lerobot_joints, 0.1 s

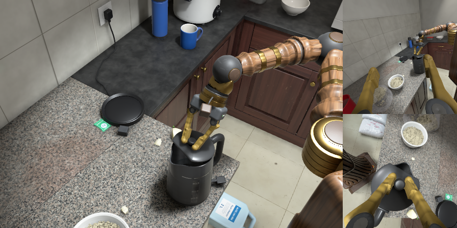R joints 85 124 98 135 -69 -58 145, 279 -426 243, 46 34 -82, 64 -77 4, 18. L joints 145 41 33 110 47 -52 64, 429 62 470, -2 -100 -7, -100 2 2, 100. Torso joints 427. Camera 460 76 921, -16 -66 -73, -98 21 2
{"right_j1.pos": 84.9, "right_j2.pos": 124.2, "right_j3.pos": 97.5, "right_j4.pos": 134.5, "right_j5.pos": -68.9, "right_j6.pos": -58.3, "right_j7.pos": 145.3, "right_grip.pos": 18, "left_j1.pos": 145.3, "left_j2.pos": 41.1, "left_j3.pos": 33.2, "left_j4.pos": 109.9, "left_j5.pos": 47.5, "left_j6.pos": -51.6, "left_j7.pos": 64.4, "left_grip.pos": 100, "t1.pos": 427.1}

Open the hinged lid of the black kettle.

{"right_j1.pos": 92.0, "right_j2.pos": 132.6, "right_j3.pos": 90.7, "right_j4.pos": 135.2, "right_j5.pos": -61.8, "right_j6.pos": -52.3, "right_j7.pos": 132.6, "right_grip.pos": 15, "left_j1.pos": 145.3, "left_j2.pos": 41.2, "left_j3.pos": 33.2, "left_j4.pos": 110.0, "left_j5.pos": 47.5, "left_j6.pos": -51.6, "left_j7.pos": 64.4, "left_grip.pos": 100, "t1.pos": 427.1}
